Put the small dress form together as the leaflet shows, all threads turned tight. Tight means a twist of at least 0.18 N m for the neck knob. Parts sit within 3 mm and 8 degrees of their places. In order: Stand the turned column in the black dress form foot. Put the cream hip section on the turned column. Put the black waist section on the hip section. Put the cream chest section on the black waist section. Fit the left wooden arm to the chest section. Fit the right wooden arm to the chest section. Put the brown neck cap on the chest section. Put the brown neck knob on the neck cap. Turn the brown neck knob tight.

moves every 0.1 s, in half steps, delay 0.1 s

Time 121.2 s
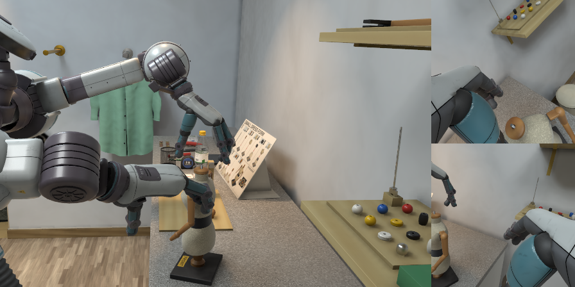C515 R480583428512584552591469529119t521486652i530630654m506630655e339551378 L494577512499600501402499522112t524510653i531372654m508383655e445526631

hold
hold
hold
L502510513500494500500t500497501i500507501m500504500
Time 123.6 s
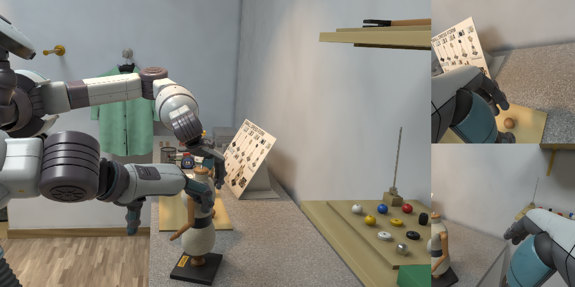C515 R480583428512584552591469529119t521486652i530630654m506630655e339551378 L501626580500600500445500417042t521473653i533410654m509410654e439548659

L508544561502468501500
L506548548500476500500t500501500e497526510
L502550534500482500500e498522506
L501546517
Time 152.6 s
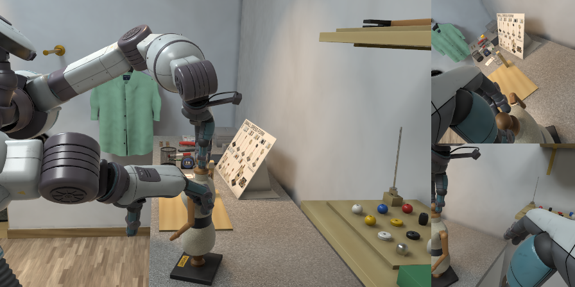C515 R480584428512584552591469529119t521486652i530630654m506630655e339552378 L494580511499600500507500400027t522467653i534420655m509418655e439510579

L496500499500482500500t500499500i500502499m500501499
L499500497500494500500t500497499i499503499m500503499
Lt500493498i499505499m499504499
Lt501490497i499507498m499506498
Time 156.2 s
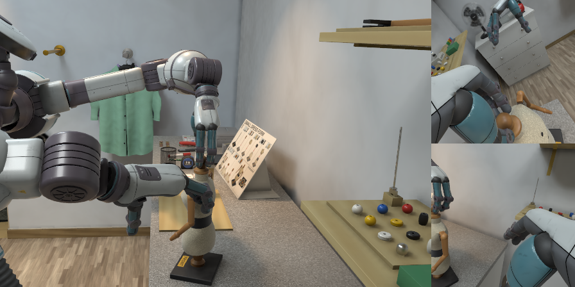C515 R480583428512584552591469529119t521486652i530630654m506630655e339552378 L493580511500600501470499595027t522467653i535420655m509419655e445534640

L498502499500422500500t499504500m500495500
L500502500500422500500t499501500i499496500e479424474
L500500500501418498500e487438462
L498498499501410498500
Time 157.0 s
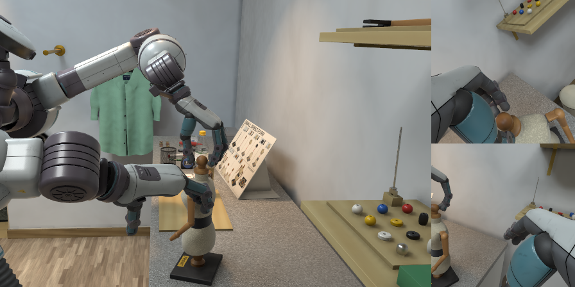C515 R480583428512584552591469529119t521486652i530630654m506630655e339551378 L493580511499600500400499505036t521470653i534414655m509413655e439509624

L501498498504388499500e495472370
L501498498504388499500
L501500498504388501500e502510381
L501502498504388501500e498514386
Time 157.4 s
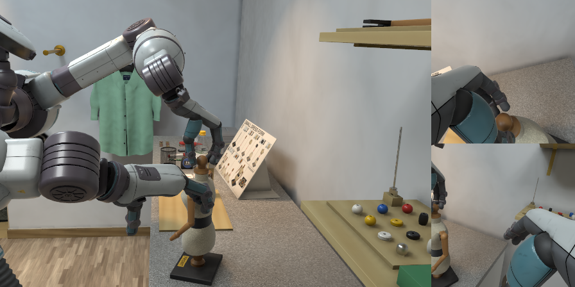C515 R480583428512584552591469529119t521486652i530630654m506630655e339551378 L493579511500600499426499432036t521470653i534414655m509413655e439504601

L501500498504392501500t500498500i500502500m500502500e509538406
L499500497504404501500t500495500i500505500m500505500e506536422
L499504502503418503500m500505500e494516433
L500498500502440501500t500496500i500505500m500505500e484492445
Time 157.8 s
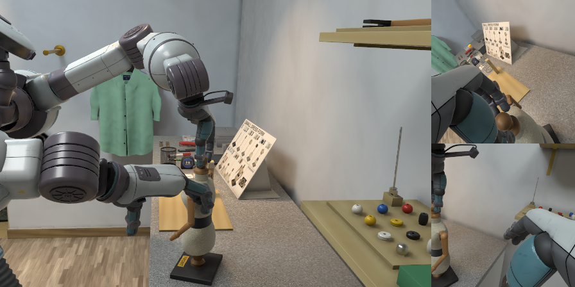C515 R480584428512584552591469529119t521486652i530630654m506630655e339552378 L494580511500600500492500400033t522469653i534416655m509415655e440510582

L498496499502460501500t500496500i500505500m500505500e484488459
L498498499502480501500m500501500
Lt500500499i500501500m500502499
Lt500496499i499502499m500502499
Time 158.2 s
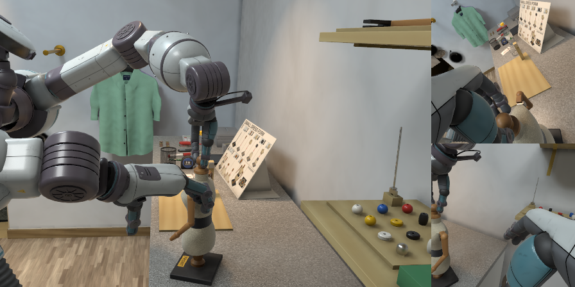C515 R480583428512584552591469529119t521486652i530630654m506630655e339551378 L494579511500600501524501403025t522465653i534420655m509419655e437508574

Lt500492498i499504498m500505498
L498500499500502500500t500493499i499504499m500504499
L498500499500514500500t501493499e504502514
L498500499500532500500e514512528
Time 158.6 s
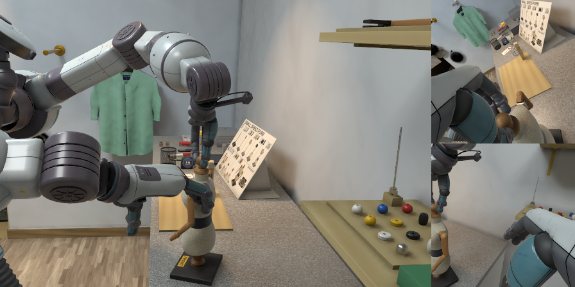C515 R480583428512584552591469529119t521486652i530630654m506630655e339551378 L494580511499600501524501403024t521464653i534420654m509420655e437508573

L497500501500554500500t500492498i499505498m500505498e520516548
L499500502500572500500i499506498
L499498502498590499500t499491497e488456563
L497498501498602499500t500491498
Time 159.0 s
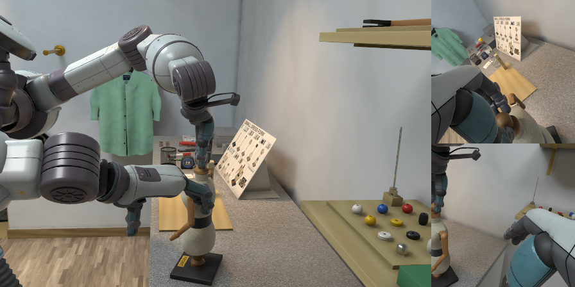C515 R480583428512584552591469529119t521486652i530630654m506630655e339552378 L494580511499600501489501401023t522464653i533420654m509420654e440510582

L497498501500608500500
L499498502500610500500
L499498502498610499500
L499498502496610501500e501514628
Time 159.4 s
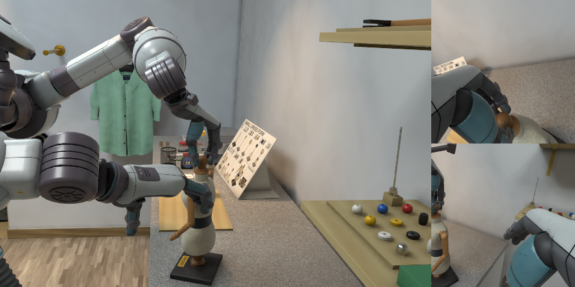C515 R480583428512584552591469529119t521486652i530630654m506630655e339551378 L493580511499600502424501435023t522464653i533421654m509420654e438503599

L499498502496610501500
L499498502497608501500e504544621
L501498503497602501500
L501498503496594501500e505558590
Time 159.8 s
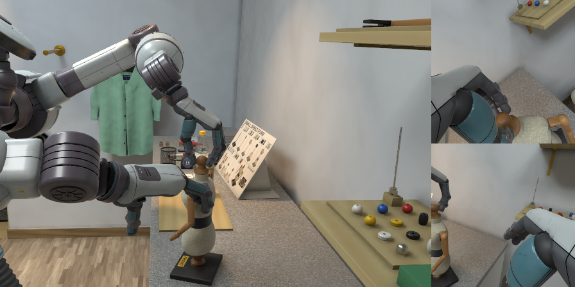C515 R480583428512584552591469529119t521486652i530630654m506630655e339552378 L493580511500600503400500508023t522464653i533420654m509420654e439508624

L501498503496588501500
L502498501497582501500
L502498501497578503500e516570535
L502498501497576503500
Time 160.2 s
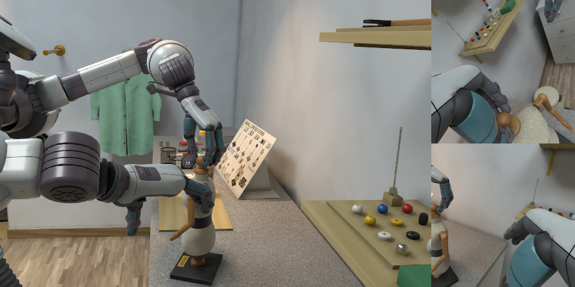C515 R480583428512584552591469529119t521486652i530630654m506630655e339552377 L493580511501600502425499567023t522464653i533420654m509420654e440521638

L502498501497576503500
L503498499497576501500e524570491
L503498499499576502500
L503498499499574502500
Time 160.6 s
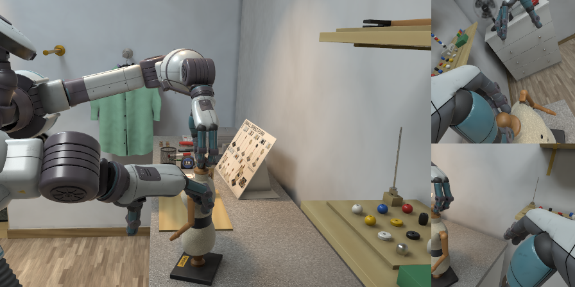C515 R480583428512584552591469529119t521486652i530630654m506630655e339552378 L493580511501600501471499596023t522464653i533420654m509420654e445535641

L503498499499560504500
L501498498499540504500t499493498i500504499m500503499
L501498498501508503500t499497500i500501500m500501500e504502487
L501498498501478503500t499500500i500499500m500499500
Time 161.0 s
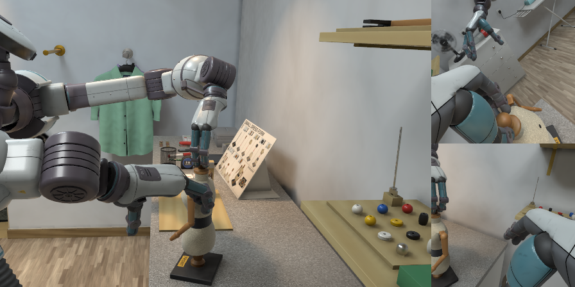C515 R480583428512584552591469529119t521486652i530630654m506630655e339552378 L493580511501600500514500599023t523464653i534421654m509420654e449545634

L500498500501450503500t500501500e485462529
L499500502500432500500i500499500m500498500
L497498501500424500500t501500500i500499500m500498500e472430535
L496500499498424499500t501502500i500497500m500496500
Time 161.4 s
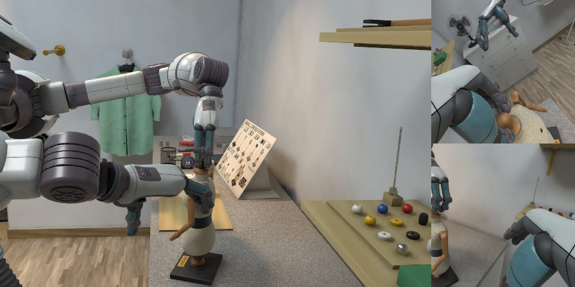C515 R480583428512584552591469529119t521486652i530630654m506630655e339552378 L494580511500600501485499599027t522467654i534419654m509419654e446539638

L498500499498424499500t500504500i500494500m500495500e473418506
L498500499500422500500i500496500
L500498500500420500500t499502500
L500502500500418500500
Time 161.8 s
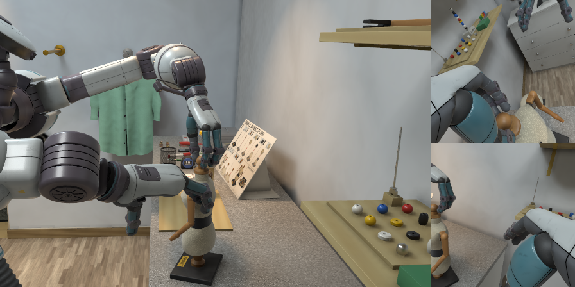C515 R480583428512584552591469529119t521486652i530630654m506630655e339552378 L493580511499600501436499577035t522470654i534414655m509414655e441523640

L501502498501412498500e495450442
L501500498503404499500
L501500498503398499500e497446405
L501498496503392499500
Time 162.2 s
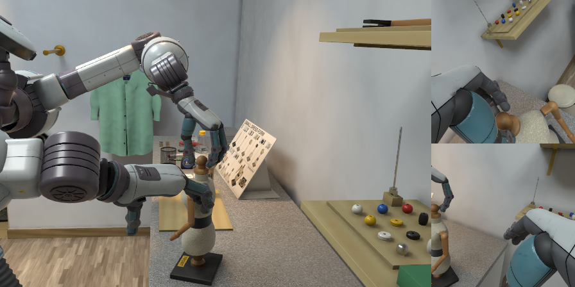C515 R480584428512584552591469529119t521486652i530630654m506630655e339552378 L493580511499600500403499525036t522470654i534414655m509414655e439512630

L499498496503388499500e498462374
L499502497504388499500e499478370
L501500498504388499500e498490374
L503500499504388501500
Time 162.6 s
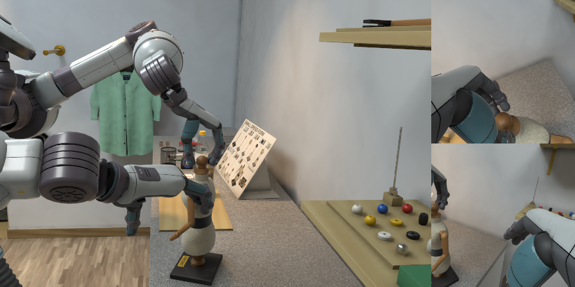C515 R480584428512584552591469529119t521486652i530630654m506630655e339551378 L493580511499600499413499450036t522470654i534414655m509414655e439505607

L503502499504388501500e498514386
L501500498504392501500t500496500i500502500m500502500
L499496497504402501500t500493500i500505500m500505500
L498500499502416501500m500505500e500522435
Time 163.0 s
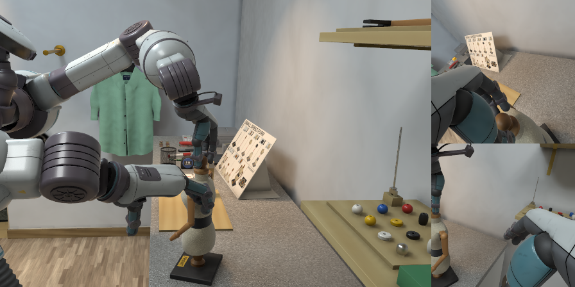C515 R480583428512584552591469529119t521486652i530630654m506630655e339552378 L494580511500600500474500403035t522470654i534414655m509414655e439507586

L501500503502436501500t500494500i500505500m500505500e485496447
L500496500502456501500t500499500i499500500m500505500e484490457
L498496499502478501500t500496498i499501499m500502499
Lt501492497i499503499m500503498
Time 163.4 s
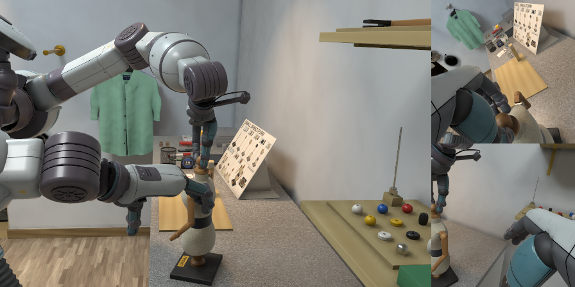C515 R480583428512584552591469529119t521486652i530630654m506630655e339552378 L494579511500600500522500402025t521465654i534419655m509418655e438509575

Lt501489497i500506499m500504498
hold
L500500500500502500500
L499500502500514500500
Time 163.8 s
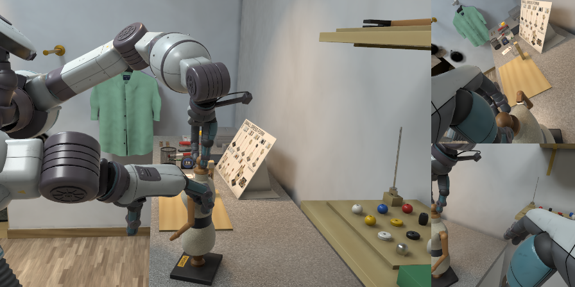C515 R480583428512584552591469529119t521486652i530630654m506630655e339552378 L494580511500600501524501403024t522463653i534419655m509419654e438509574

L499500502499530502500e509504526
L499500502499550502500e519516546
L499500502500568500500
L499500502499588497500e491462562
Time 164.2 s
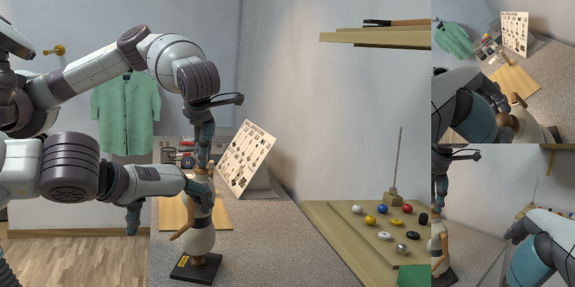C515 R480584428512584552591469529119t521486652i530630654m506630655e339551378 L493580511499600501498501400023t522463653i534420655m509419654e439510579

L499498502499602497500e483446574
L499498504500608500500
L499498504500610500500
L501500504498610499500
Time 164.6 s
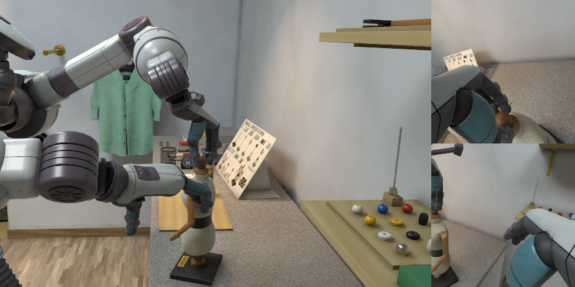C515 R479583428512584552591469529119t521486652i530630654m506630655e339551378 L493580511499600502432501426023t522463653i534420655m509419655e438503593

L501498503497610501500
L501498503497610501500e504530627
L501498503496610501500
L501498503496602501500e502550612
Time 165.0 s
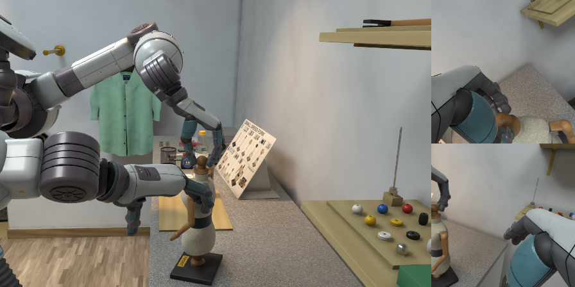C515 R480583428512584552591469529119t521486652i530630654m506630655e339551378 L493580511500600503400500496023t522463653i534420655m509419654e439506617

L503498503496596501500
L502498501497590501500e506560573
L502498501497584501500
L503498499497578501500
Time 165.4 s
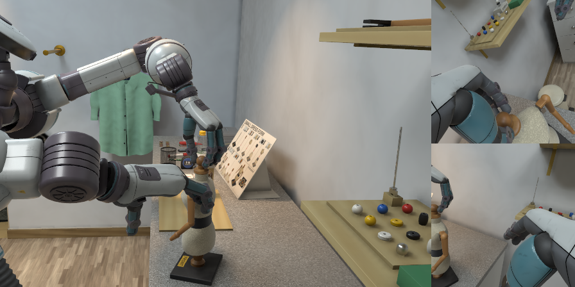C515 R480583428512584552591469529119t521486652i530630654m506630655e339552378 L493580511500600503420499560023t523463653i534420655m509419654e440517636

L503498499497576503500t499490497e517572526
L503498499497576503500
L503498499497576501500e523570493
L503498499499578502500
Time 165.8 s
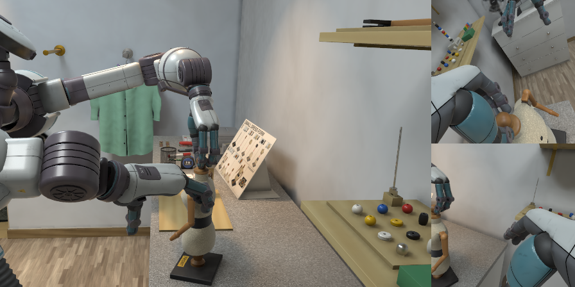C515 R480583428512584552591469529119t521486652i530630654m506630655e339551378 L493580511501600501463499593023t522463653i534420655m509419654e443531641

L503498497499576502500
L501498496499562504500e522544459
L501498496499542504500t499493499i499503499
L501496498499512502500t500497500i500501500m500501500
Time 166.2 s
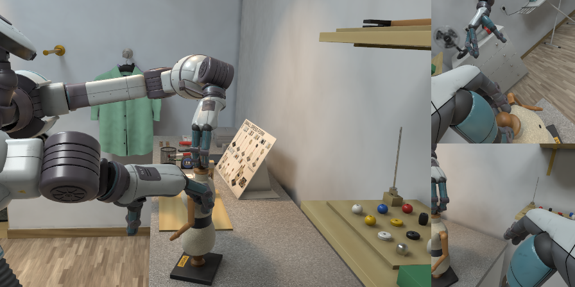C515 R480583428512584552591469529119t521486652i530630654m506630655e339552378 L493580511501600500511500599023t522463653i534420655m509420654e448544636

L499494497501482503500t499500500i500499500m500499500
L499494497502454501500t500500499e485464527
L499498497500434500500t500500499i500499500m500499500
L498498499500424500500t501500499i500499500m500498500e473430533
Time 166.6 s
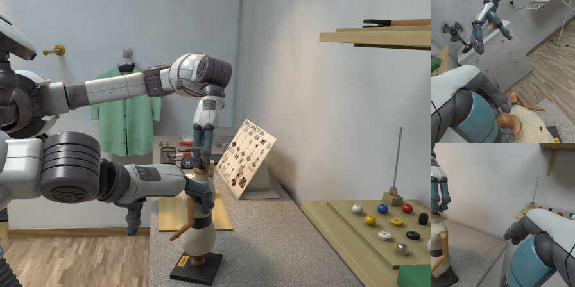C515 R480583428512584552591469529119t521486652i530630654m506630655e339552378 L494580511500600501493499600027t522466653i534419655m509419655e448542636

L496500499497422501500t501501500i500497500m500497500
L498498499498424499500t501504500i500495500m500495500
L498502499500424500500t500505500e475422494
L499500497500422500500t499504500i499498500m500498500
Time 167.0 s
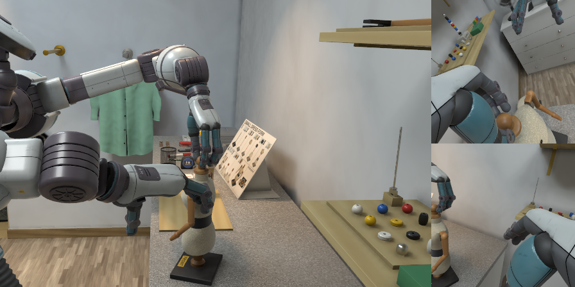C515 R480583428512584552591469529119t521486652i530630654m506630655e339552378 L493580511499600501442499582033t522468653i534415655m509415655e442528641

L498502499501418498500t499501500
L498502499501412498500e494448448
L501500498503406499500
L501500498502398501500e497446403
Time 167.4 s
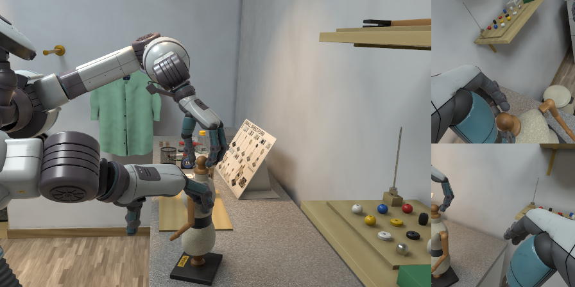C515 R480583428512584552591469529119t521486652i530630654m506630655e339552378 L493580511499600500406499535036t522470653i533414655m509414655e439514634

L501500496503392499500
L499500496503390499500e496458375
L499502497504390499500
L501500498504388501500e501492372
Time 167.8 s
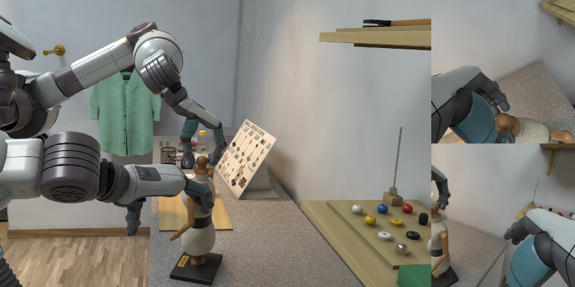C515 R480584428512584552591469529119t521486652i530630654m506630655e339552378 L493580511499600499408499461036t522470653i533414655m509414655e439506614

L501500498504388501500
L500500500504388501500e497508384
L500504500504390501500i500502500m500502500
L501498498504402501500t500496500i500506500m500505500
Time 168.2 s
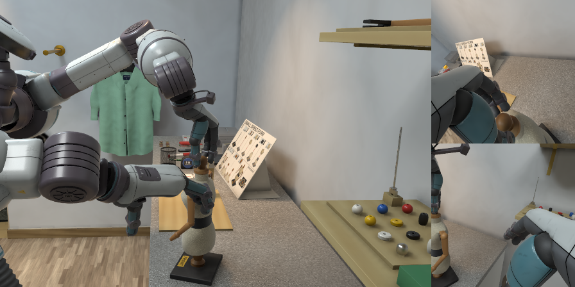C515 R480584428512584552591469529119t521486652i530630654m506630655e339551378 L494580511500600499464499407036t521470653i533414655m509414655e439506591

L499502497504416501500m500505500e499524430
L500500500502436501500i500506500m500505500e487498441
L500498500502454501500t500497501i500505500m500505500e485492455
L498498499499476502500t500497501i500501500m500501500
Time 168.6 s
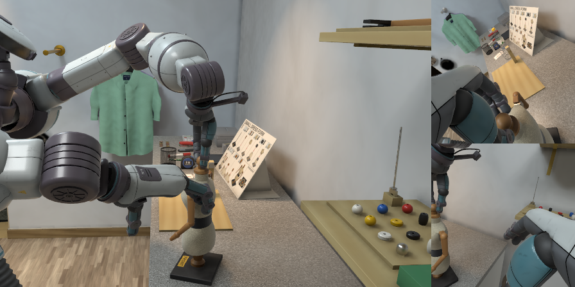C515 R480584428512584552591469529119t521486652i530630654m506630655e339552378 L494579511500600501518501402027t522467653i534420655m509418655e438509577

L499500497499492502500t499500500
Lt500497499i500504499m500503499
Lt500494498i499507498m499506498
L500500500500502500500t501490497i499509498m499508497
L498500499500512500500t502480494i498513496m499511495
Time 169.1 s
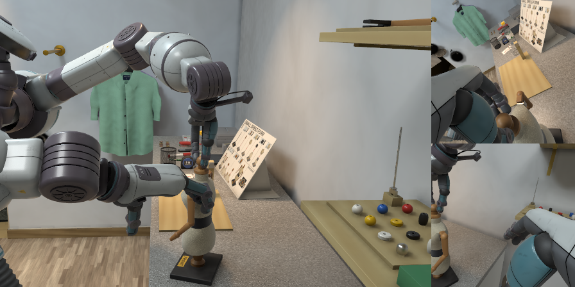C515 R480583428512584552591469529119t521486652i530630654m506630655e339552378 L494579511499600500525501403025t521465653i534420655m509419655e438509574

L498500499502528501500t503468488i497518494m499516493e507504517
L498500499502548501500t504465486i497520493m499517492e516514541
L498500499500568500500t503465487i497521493m499518493
L499500502498588499500e493464561
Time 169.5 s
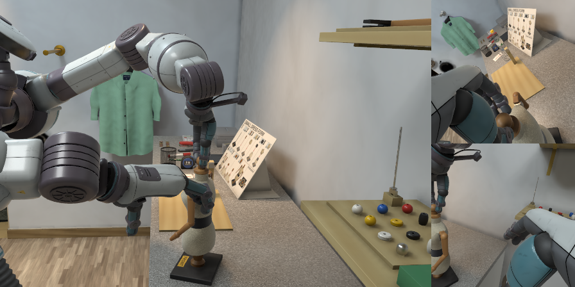C515 R480584428512584552591469529119t521486652i530630654m506630655e339552378 L494580511499600501506502400021t522463652i534422655m508421654e439510578

L497502501498604499500e483448574
L497504501500612500500t504465486i496519493
L499506502500614500500e504494614
L499506502498614499500t503467487m500517493
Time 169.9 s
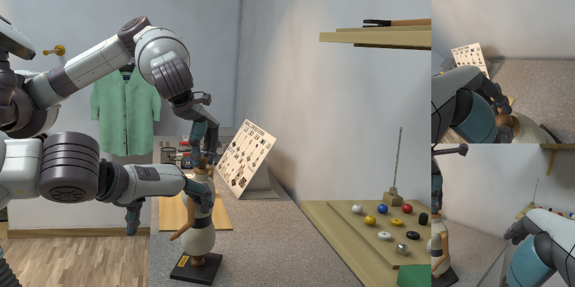C515 R479583428512584552591469529119t521486652i530630654m506630655e339552378 L493580511499600502440501420020t522463653i535423655m508422654e438503593

L499508502498612499500e506520628
L501508503498602499500e504526614
L501510503497586501500e504534600
L501512503497564501500e505536577
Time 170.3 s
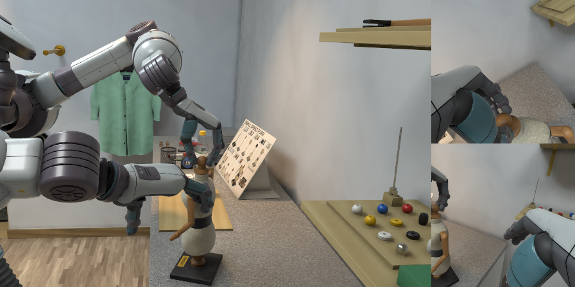C515 R480583428512584552591469529119t521486652i530630654m506630655e339551378 L493580511500600502401501485020t522463652i534422655m508422654e438505617

L501514503497544501500e505530552
L502514501499524502500
hold
hold
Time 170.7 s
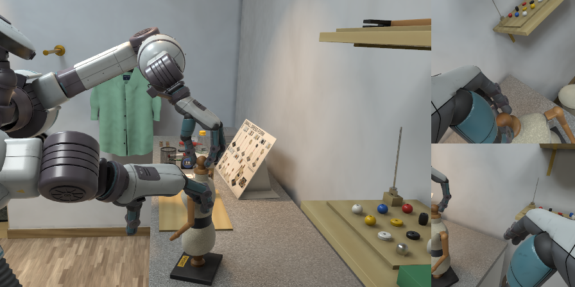C515 R480583428512584552591469529119t521486652i530630654m506630655e339551378 L493580511500600501402500520020t523463652i535422655m508422654e439510628

hold
L500514500499508502500
L500514500499518502500
L500514500499536502500t501468488m500516493
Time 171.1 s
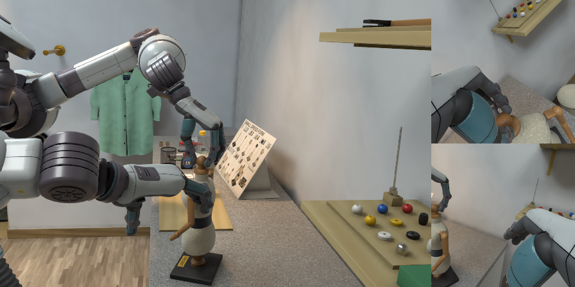C515 R480583428512584552591469529119t521486652i530630654m506630655e339551378 L493580511500600501402500522020t523463652i534422655m508422654e439511629

L502514501500546500500e505534537
L502514501500542500500e504530533
L502514501499528502500e503522522
L500514500499514502500e503514511
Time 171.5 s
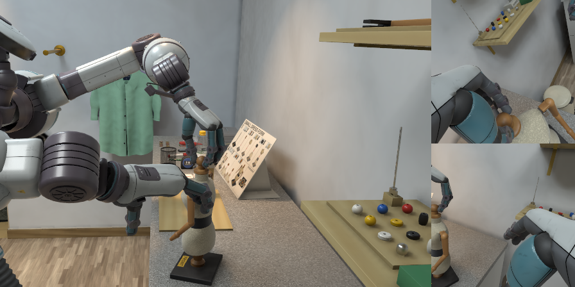C515 R479584428512584552591469529119t521486652i530630654m506630655e339552378 L493580511501600501412500547020t523463652i535422655m508422654e439516635

L500514500
Lt500467487i496520492
hold
L500514500499502502500
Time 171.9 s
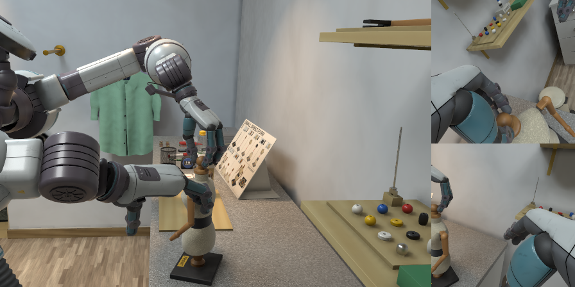C515 R480583428512584552591469529119t521486652i530630654m506630655e339552378 L493580511501600501415500553020t523463652i534422655m508422654e439517636

L500512500501508503500
L500512500501516503500
L502512501501532503500
L502512501499544502500t500466486i497521492
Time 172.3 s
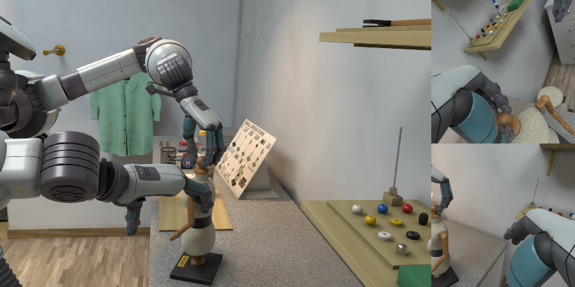C515 R480583428512584552591469529119t521486652i530630654m506630655e339552378 L493580511501600501418500557020t523463652i534422655m508422654e440518637

L500512500499540502500e509538518
L500512500499526502500e505522510
L501512498499514502500
Lt498466487
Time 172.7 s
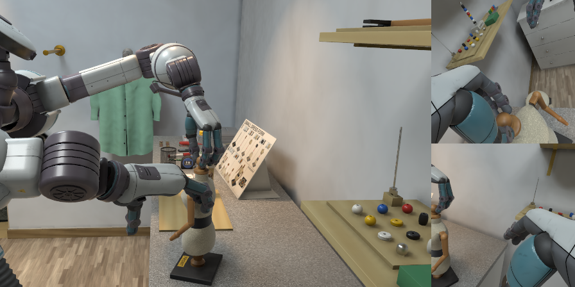C515 R480583428512584552591469529119t521486652i530630654m506630655e339551378 L493580511501600501435500576020t524463652i535422655m508423654e441524640

hold
hold
L500512500501516503500
L500512500501530503500
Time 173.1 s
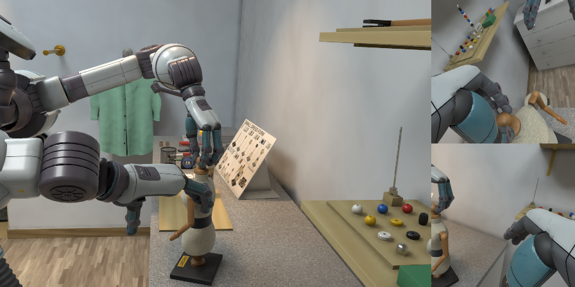C515 R480583428512584552591469529119t521486652i530630654m506630655e339551378 L493580511501600500436500577020t523463652i535422654m508423654e441524641

L500512500499538502500
L500512500499536502500e511540504
L500512500499524502500e509526497
L501512498501512503500e505514497
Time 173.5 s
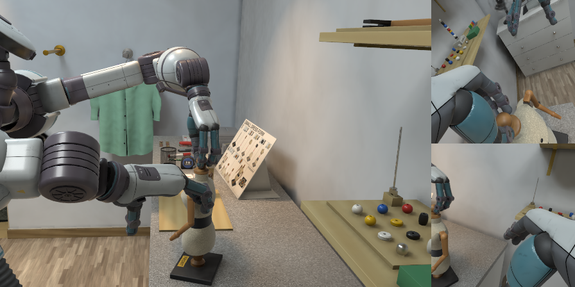C515 R480583428512584552591469529119t521486652i530630654m506630655e339551378 L493580511501600500455500589020t524463652i535422654m508423654e443531642

Le503508499
Lt496466486m500514494
L500512500499504502500
L500512500501514503500
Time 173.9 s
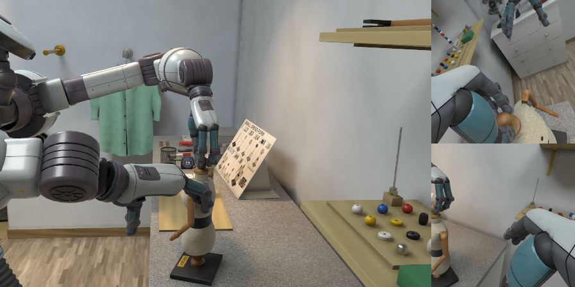C515 R480583428512584552591469529119t521486652i530630654m506630655e339551378 L493581511501600501459500591020t524463652i536423654m508423654e443531642

L500510500501526503500
L501510498501532503500t495466487i495521492
L501510498499532502500
L500510500501522503500
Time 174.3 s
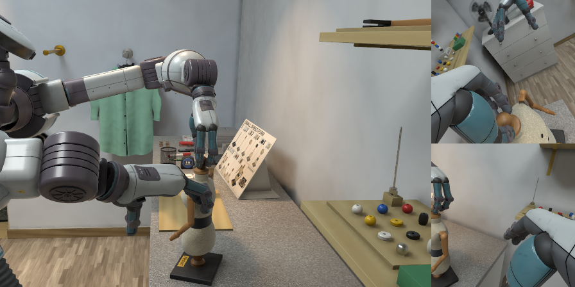C515 R480583428512584552591469529119t521486652i530630654m506630655e339551378 L493581511501600500472500596019t525463652i536423654m508423653e445536641

hold
hold
L500510500t494466486
L500510500499504502500
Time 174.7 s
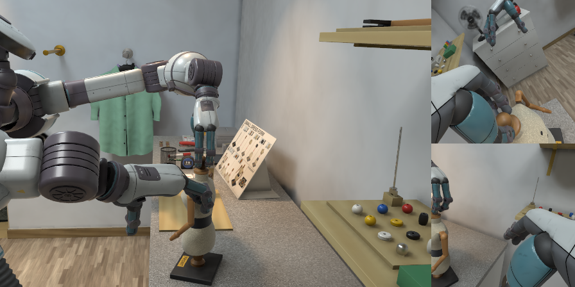C515 R480583428512584552591469529119t521486652i530630654m506630655e339551378 L493581511501600501480499598020t524463652i535423654m508423654e446538640

L502510501499512502500e504508495
L502510501501520503500
L503508499501526503500t493466486
L500508500501526503500
